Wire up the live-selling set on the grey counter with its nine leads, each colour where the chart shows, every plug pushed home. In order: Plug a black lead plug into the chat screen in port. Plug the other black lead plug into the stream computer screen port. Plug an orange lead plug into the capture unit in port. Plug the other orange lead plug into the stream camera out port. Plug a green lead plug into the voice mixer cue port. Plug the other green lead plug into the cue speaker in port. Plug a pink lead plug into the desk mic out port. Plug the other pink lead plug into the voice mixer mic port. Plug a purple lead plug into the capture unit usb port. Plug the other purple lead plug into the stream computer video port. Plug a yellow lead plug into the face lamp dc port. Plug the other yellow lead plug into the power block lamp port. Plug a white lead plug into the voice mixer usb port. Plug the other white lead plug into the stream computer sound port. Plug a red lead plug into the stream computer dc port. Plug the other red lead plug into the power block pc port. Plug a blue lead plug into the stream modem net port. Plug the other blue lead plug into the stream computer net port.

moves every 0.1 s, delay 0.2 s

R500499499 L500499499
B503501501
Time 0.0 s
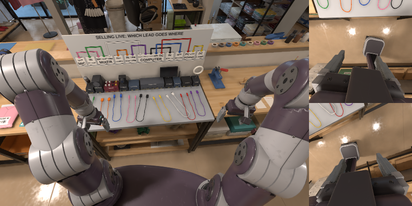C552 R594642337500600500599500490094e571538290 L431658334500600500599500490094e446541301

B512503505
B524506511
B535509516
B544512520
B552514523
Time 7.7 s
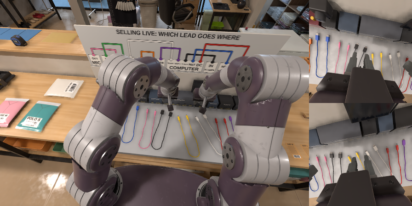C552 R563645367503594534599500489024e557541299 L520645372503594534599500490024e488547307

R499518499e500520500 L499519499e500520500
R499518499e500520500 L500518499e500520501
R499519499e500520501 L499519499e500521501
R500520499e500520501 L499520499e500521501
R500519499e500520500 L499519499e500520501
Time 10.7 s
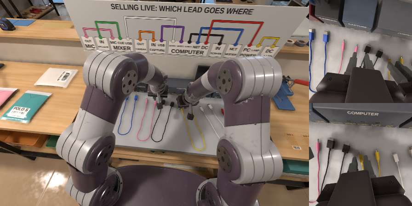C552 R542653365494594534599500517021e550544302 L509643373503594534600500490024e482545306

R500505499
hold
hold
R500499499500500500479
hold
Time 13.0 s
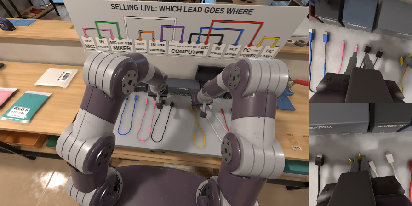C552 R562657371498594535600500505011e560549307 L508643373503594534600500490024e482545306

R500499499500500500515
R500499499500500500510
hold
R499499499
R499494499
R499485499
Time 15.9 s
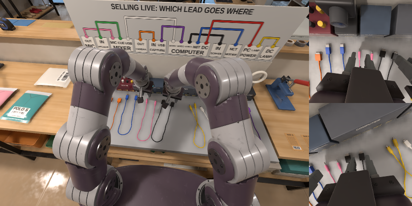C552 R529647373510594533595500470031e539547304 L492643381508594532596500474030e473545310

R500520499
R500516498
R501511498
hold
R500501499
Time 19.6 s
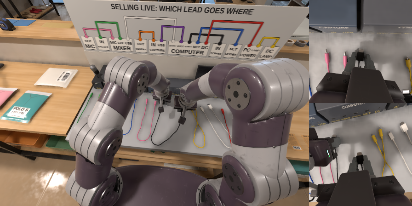C552 R538643354503594535600500490020e547537289 L516658378509594532596500473030e488554315

L500499499501500500470
hold
L500499499500500500500
hold
hold
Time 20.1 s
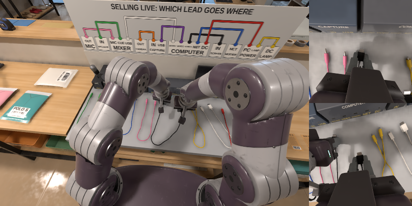C552 R538643354503594535600500490020e547537289 L516658378509594533596500473020e488555315

hold
R500499499500499500500 L499486499
R500496499 L499472498501499500500
R502486499502499500500 L497459493502497500500
R504475499504499499500 L495452486503496499500
R507464499505500499500 L493448481505496499500
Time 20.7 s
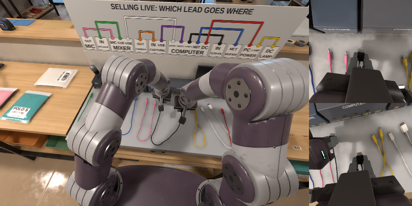C552 R538642354503594534600501491020e547537288 L516652377509594533596500473020e486552312

R508457499506501499500 L492449477506495499500
R508455500507501499500 L492450476506494499500
R509455500507500499500 L492450477506494499500
R515456501506500499500 L497451478506494499500
R523459501506501499500 L506454479505495500500
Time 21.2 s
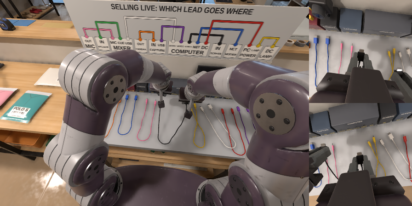C552 R542624354503590544600500491020e551531274 L513626368508590544598500482020e477537293

R537472502504501499500 L524468486503496500500
R549487505502501500500 L541484494
R554501508 L551500502500499500500
R553511509499500499500 L552511507499500500500
R544524512497500499500 L543524513497500500500
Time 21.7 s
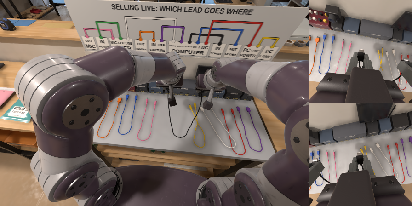C552 R558607356504586551600501491020e555529264 L521607360505586551599500490020e476533283

R532535517495501499500 L532536517495500499500
R517544521494501499500 L518544521494501499500
R507549522494501500500 L508548523494501500500
R502550523494500500500 L503550523494500500500
R501550522494500500500 L502549522494500500500
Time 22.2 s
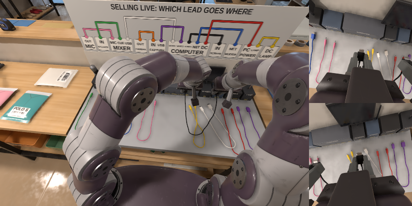C552 R577621363504589545600500491020e560533280 L541622367504590544600501490020e492544297

R500546521495500500500 L502545522495500500500
R500541520496500500500 L502540521496500499500
R500531517498500500500 L500531518
R500522513 L500521513
R499512507 L500511508
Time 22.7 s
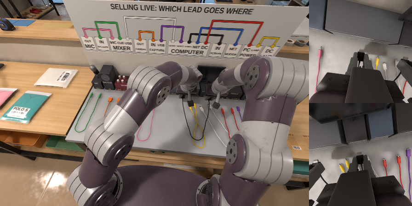C552 R578646375503594535600500491020e565547304 L543646379503594534600500491020e501560312

R499505502 L499505503
R499501500500500500500
hold
hold
hold
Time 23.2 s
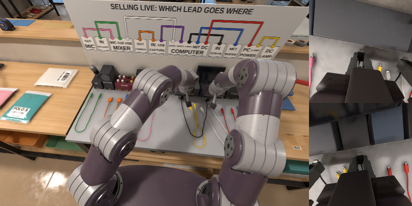C552 R579652379503594535600500491020e566552309 L543653383504594534600500490020e502565316

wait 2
R498498499
L498498500
hold
L499499499
hold
R500499500 L499499500
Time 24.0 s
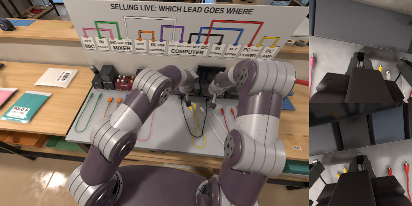C552 R579652379503594534600500491020e566552309 L543653383504594534600500490020e502565316

R500499505 L499498505
R500499510 L499498511
R500499512 L499499513
R500499510 L499500510500500500500
R500498505 L499498506
hold
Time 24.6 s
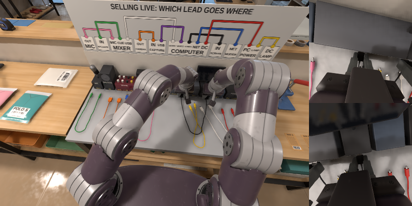C552 R579652383503594534600500491020e566554312 L543653388504594533600500490020e503568319

R500499504
L500498504
hold
hold
R499499505 L500498505
R500499506 L500498507
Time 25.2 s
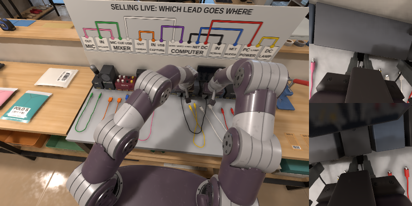C552 R579652385503594533600500491020e567555313 L543653389503595533600500490020e503569321

R500499508 L500498509
R500499508 L500498508
R500499507 L500498508
R500499506 L500498507
R499499502 L499498503
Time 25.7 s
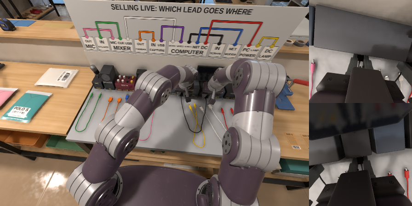C552 R579652386503594533600500491020e567555314 L543653390503595532600500491020e503570322

R499499499 L499499500
R499499498 L499498499
hold
hold
R499499498500500500514 L499498499501500500515
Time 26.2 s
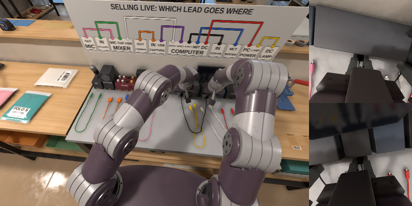C552 R579652385503594534600500491020e566554312 L543653389504594533600500491020e503569320

hold
hold
R499498499 L499499499
hold
hold
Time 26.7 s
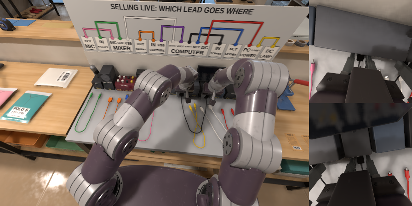C552 R579652384503594534600500490034e566554312 L543653389503594534600500491035e503569319

hold
R498489497 L498489496
R498478493 L497478493
R498473490 L490473491
R498475490 L481476490500500500485
R498484491 L468487492
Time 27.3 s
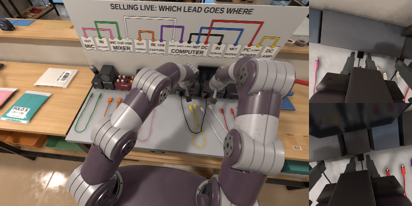C553 R579647382503594534600500491034e566551309 L542647387504594534600500490035e502566317

R498494492500499500500 L458498493499499501500
R498500493 L451504493
R498501492 L449504493500499500500
R498500491 L449504493500499500500
R498500491 L449504492500499501500
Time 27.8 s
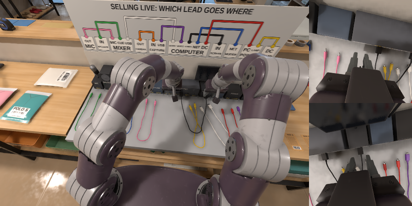C552 R578642379503594535600500491034e565547304 L523644383503594534600500491020e491554313

R499500492 L449504492500498501500
R499501492 L451504493
R499500493500499500500 L462503495
R499500495 L474502496
L486500498
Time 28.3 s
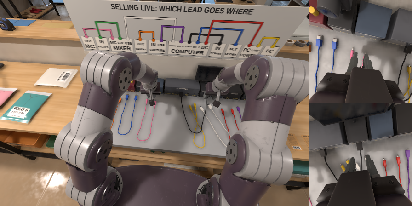C552 R578642375503594535600500492034e565545302 L497646380503594534600500493020e478547310

L494499499
R499499499 L498499499
hold
hold
hold
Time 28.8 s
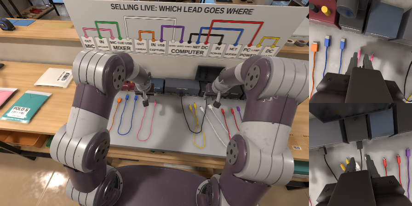C552 R578643374502594534600500492034e565545301 L492647379502594534600500493020e475546309

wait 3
L500500499
hold
L500499499
hold
L500500499
L499507500
L499515500
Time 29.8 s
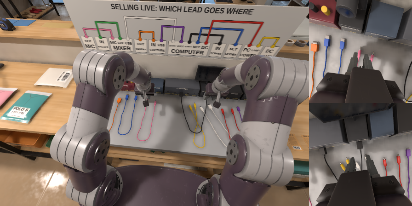C552 R578643374502594534600500492034e565545301 L492647379502594534600500493020e475546309

L499520499
L499521499
L499516499500499500500
L499511499
L500505499
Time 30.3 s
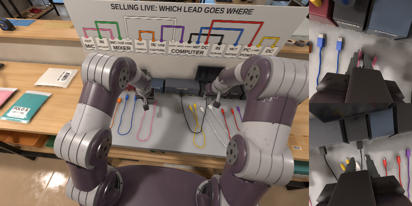C552 R578643374502594534600500492034e565545301 L492656379502594534600500493020e476550313

hold
hold
L500499499500500500480
hold
hold
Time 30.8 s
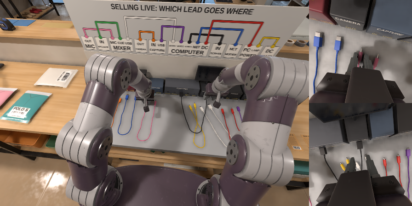C552 R578643374502594534600500492034e565545301 L492658379502594534600500494020e477552315

hold
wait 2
L501491499500501500500
L504483499500502500500
L516485498500505500500
L528492498500508500500
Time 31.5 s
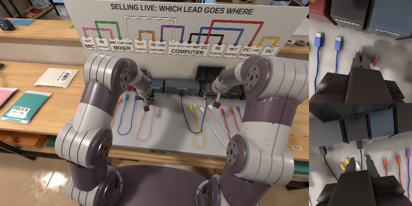C552 R578643374502594534600500492034e565545301 L492656379502594534600500493010e477551314

L538497498500511500500
L542499497500512499500
L534502497500511499500
L522506497500507499500
L511510498
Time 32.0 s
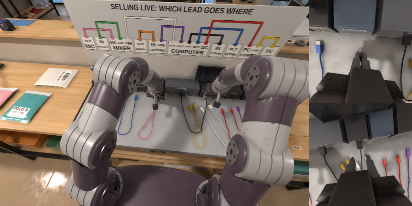C552 R578643374502594534600500492034e565545301 L509653378507594533597501476010e482551313

L503512499500501500500
L500508499
L499502499
hold
hold
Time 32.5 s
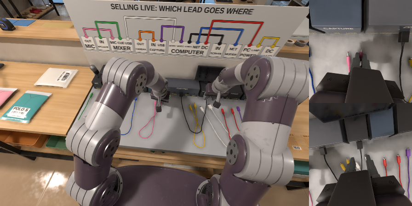C552 R578643374502594534600500492034e565545301 L514658378509594532596500472010e486555315

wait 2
L499499499501500500515
L499499499501500500511
L500499499
hold
L500493499
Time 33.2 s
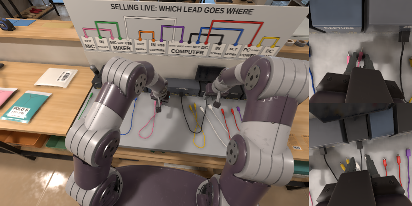C552 R578643374502594534600500492034e565545301 L514658378509594533596501472025e486555315

L499482499
R494499499500500500496 L496472499500500500509
R485498499 L491468499500499500500
R471498499 L485474499499497500500
R457499499 L477486499499496500500
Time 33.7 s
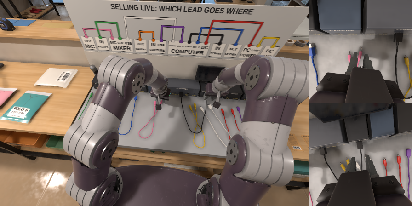C552 R577643374502594534600500492030e564545301 L513651378509594533596501472022e484551312

R448500499500501500500 L472495500500495500500
R446499499 L471499499500495500500
R446499499 L472499499500495500500
R445499499 L472498498500494500500
R445500499 L472497499500494500500
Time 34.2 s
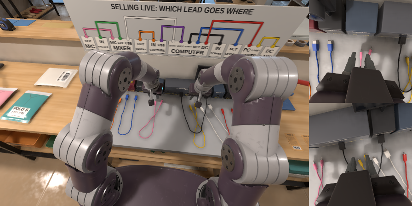C552 R555643374503594535600500491030e554544301 L502644378507594533598500479030e478546308

R446500499 L471498499500495501500
R452500499 L475498499500496501500
R463499499500500501500 L481499498500496500500
R477499498 L489499499
L496499499
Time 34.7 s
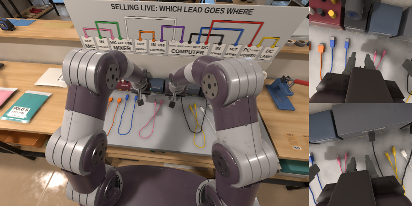C552 R527643374503594535600500491030e541546302 L487643378504594533599500488030e472544307

R499500499500500500500
hold
R500499499 L500499499
hold
B500503500
